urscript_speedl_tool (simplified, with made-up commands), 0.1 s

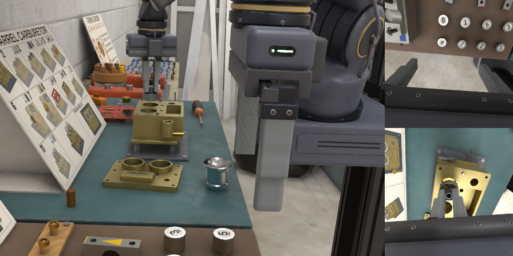R -88 209 991, 0 100 1, 96 0 29, 12. L 62 140 351, 0 100 0, -3 0 100, 110. Base. Camera 1128, 1 30 96, 100 -5 0

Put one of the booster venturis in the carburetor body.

right: speedl(in_tool([0.002, -0.005, 0.002, 0.03, -0.04, 0.03]), a=5)
right: rq_move(255)
left: speedl(in_tool([0.000, 0.000, 0.000, 0.00, 0.00, 0.00]), a=5)
left: rq_move(0)
set_base([0.000, 0.000, 0.00])
